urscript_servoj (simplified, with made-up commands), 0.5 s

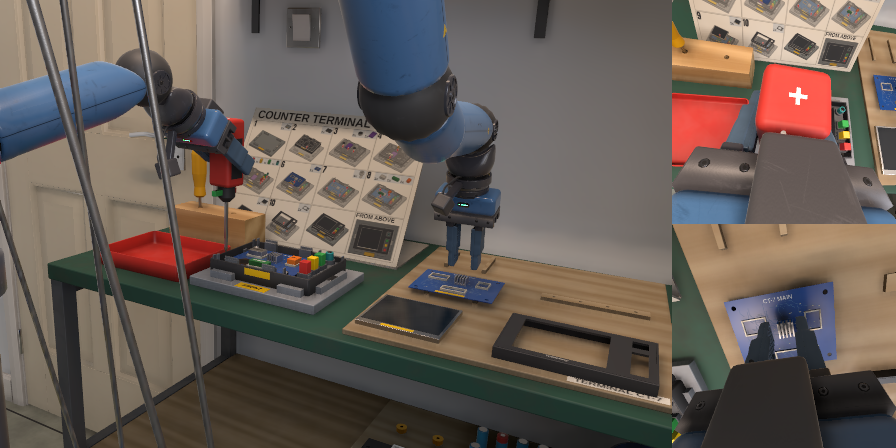R joints -2 29 58 0 -74 1, 650 -195 62, 21 1 -98, 3 -100 0, 27. L joints -11 -19 125 -7 -53 8, 489 160 203, 81 -5 -59, -7 -100 -1, 46. Torso joints 822. Base. Camera -306 -431 357, 87 43 -25, 46 -89 4
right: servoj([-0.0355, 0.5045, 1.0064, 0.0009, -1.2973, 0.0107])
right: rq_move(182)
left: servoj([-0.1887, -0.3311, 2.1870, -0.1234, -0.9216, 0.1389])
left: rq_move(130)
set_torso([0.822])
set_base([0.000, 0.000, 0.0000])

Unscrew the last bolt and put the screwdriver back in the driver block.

right: servoj([-0.0362, 0.5067, 0.9991, 0.0004, -1.2928, 0.0114])
left: servoj([-0.0162, -0.0642, 2.0926, -0.0053, -1.0840, 0.0007])
left: rq_move(156)
set_torso([0.823])
